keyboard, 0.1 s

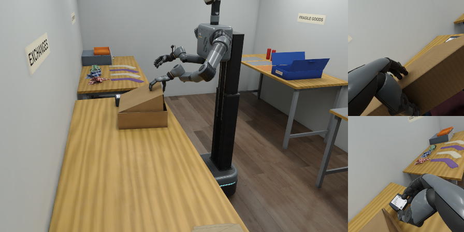R -132 512 2168, -62 54 -57, -63 9 77, 26, tips 17 25 123, 25 68 124, 6 68 125, -14 68 121. L -119 640 1893, -30 95 -4, 95 30 13, 78, tips 17 0 124, 28 -95 125, 6 -95 124, -17 -95 121. Base. Camera 860, 1 41 91, 100 -1 0

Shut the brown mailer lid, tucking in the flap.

L> d2 f6 j1 x3
